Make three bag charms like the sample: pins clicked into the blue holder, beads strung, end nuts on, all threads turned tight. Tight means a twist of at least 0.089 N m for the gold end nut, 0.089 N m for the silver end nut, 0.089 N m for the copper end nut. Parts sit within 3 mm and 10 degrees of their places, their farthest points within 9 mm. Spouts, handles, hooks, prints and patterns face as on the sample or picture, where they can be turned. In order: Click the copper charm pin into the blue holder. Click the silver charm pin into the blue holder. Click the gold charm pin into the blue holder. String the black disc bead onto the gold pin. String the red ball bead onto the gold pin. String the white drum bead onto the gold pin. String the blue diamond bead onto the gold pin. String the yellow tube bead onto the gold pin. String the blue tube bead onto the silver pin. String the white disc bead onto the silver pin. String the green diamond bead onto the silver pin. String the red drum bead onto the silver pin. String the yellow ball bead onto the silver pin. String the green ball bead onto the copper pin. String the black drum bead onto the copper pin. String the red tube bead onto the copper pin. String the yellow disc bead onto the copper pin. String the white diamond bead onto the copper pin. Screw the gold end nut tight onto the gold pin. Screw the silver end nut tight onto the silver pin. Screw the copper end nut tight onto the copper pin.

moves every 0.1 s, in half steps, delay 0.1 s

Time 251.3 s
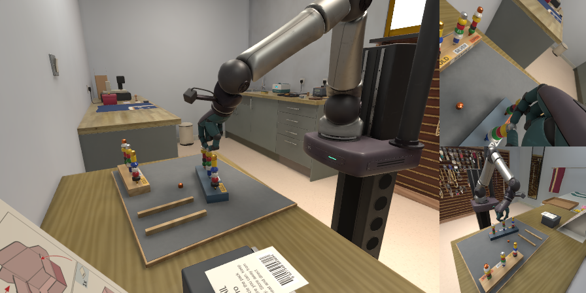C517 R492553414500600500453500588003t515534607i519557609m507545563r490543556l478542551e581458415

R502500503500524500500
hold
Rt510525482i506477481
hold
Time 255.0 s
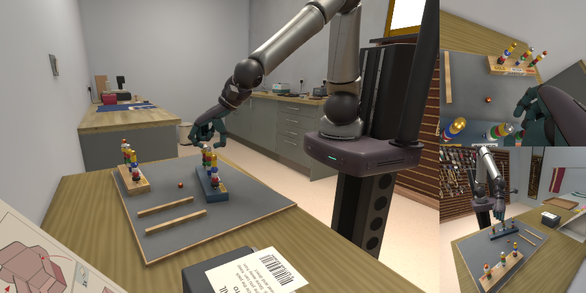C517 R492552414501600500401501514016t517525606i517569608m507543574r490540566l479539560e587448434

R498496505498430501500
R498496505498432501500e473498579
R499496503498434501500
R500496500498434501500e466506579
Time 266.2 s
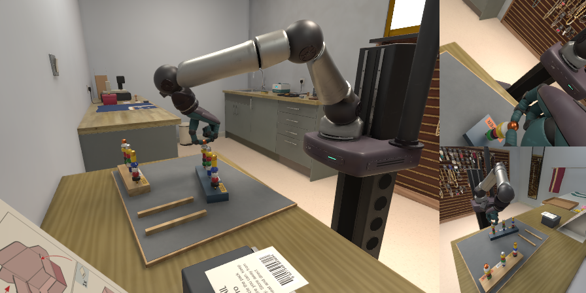C517 R488554431500600500582500557003t518533607i518558608m507544565r490542558l478541552e553482408

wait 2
R502494503t500501499i500498499
R502490503500492500500t500501500i500499500
R502488503500456500500t500498500i500502500
R502492503500416500500t500496501i500504500
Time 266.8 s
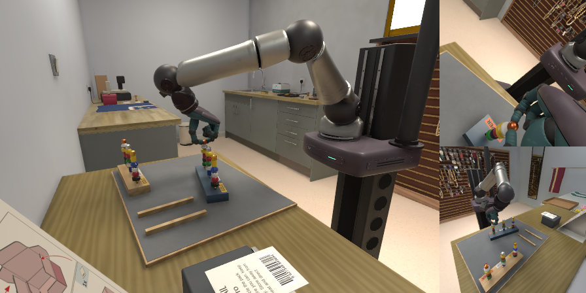C517 R488554431500600500581500558004t517533607i518558609m507544566r490542558l478541552e553482408

R504494503501384502500t500493501i499508499m500500502r500499502l500500501
R502498503501372502500t500495500i499507499m500499505r500498503
R500498504501368502500t500499499i499504499m500500506r500497504l501497503e596422515
R500498504500368500500m499500505r500498504l501499505
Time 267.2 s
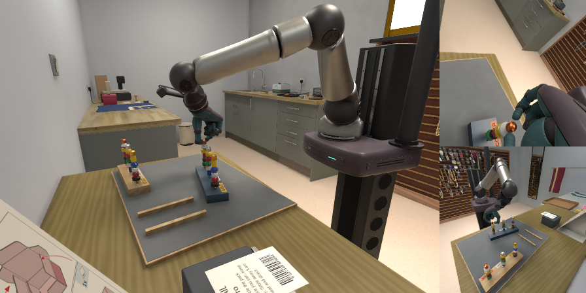C517 R488553431500600500536501593013t518527608i517566608m507544568r490541559l478541553e565473405

R500498504500368500500m499500504r500500502
R499498503501370502500r500500502l500500503
R499500503501370502500r500500502l500500502
R500500500501372502500
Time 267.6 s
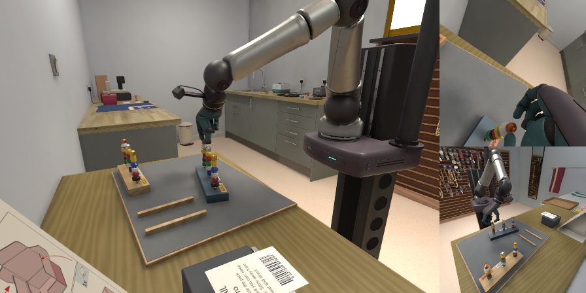C517 R488553432501600499459501591012t518528607i517567608m506543573r490540563l479539558e580459414

R500500500501382502500l500500501
R500498500499394503500r500501501
R501498502498406501500r500501501
R501496502498420501500r500501501
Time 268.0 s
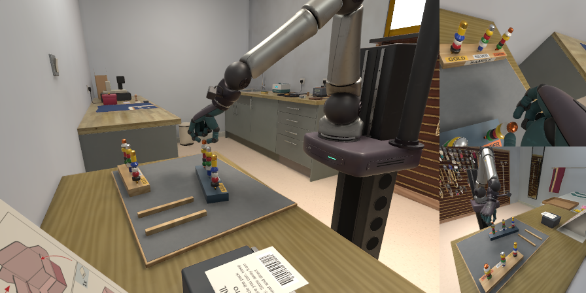C517 R488553432501600500409501541012t518528607i517567608m506543574r490539565l479539559e585450430

R499496503499430503500e490484584
R499496503499438503500
R499498503499440503500e482496579
R501496502498438501500
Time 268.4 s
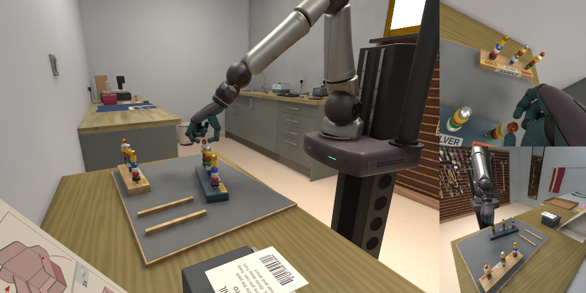C517 R487553432501600500400501497012t518528607i517567608m506543574r490540566l479539559e583447445

R501496502500436500500e476506580
R501496502500434500500e475510574
R500498500498430501500
R502500499498412501500
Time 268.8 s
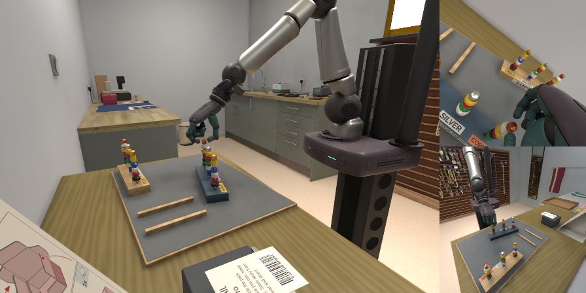C517 R487553432501600501408501461012t518528607i517567608m506543574r490540566l479539559e580447459

R500498500498392501500
R500496500498376501500e425550583
R500496500498370501500
R502498499498370501500
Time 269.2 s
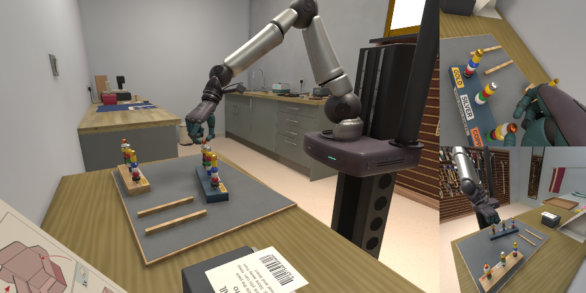C517 R487553431500600501446501416012t518528607i517567608m506543574r490540566l479539559e571453474

R504502500500370500500
R505502502502370499500
R505502502502368499500
R505502502502368499500
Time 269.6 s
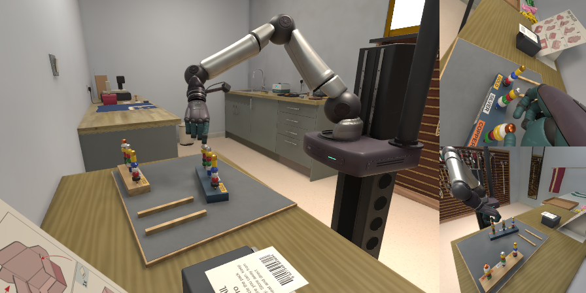C517 R487553431499600499521500402012t518528607i517567608m506543574r490540566l479539559e555465481

R505502502502370499500
R505502502503370498500
R504502500504374500500
R504502500504408500500
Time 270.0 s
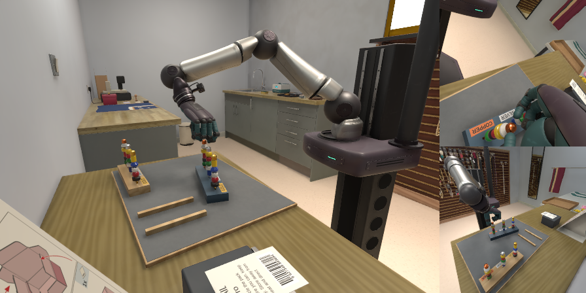C517 R488553431499600498584500446012t518528607i517567608m506543574r490540566l479539559e541477476

hold
R503500501
R501498502502496499500
hold
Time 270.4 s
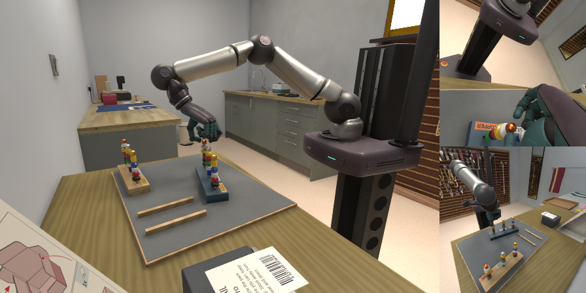C517 R488553431500600499599500484012t518528607i517567608m506543574r490540566l479539559e537481470

hold
R503500501t500504500i501495500
R501502502t500505500
hold
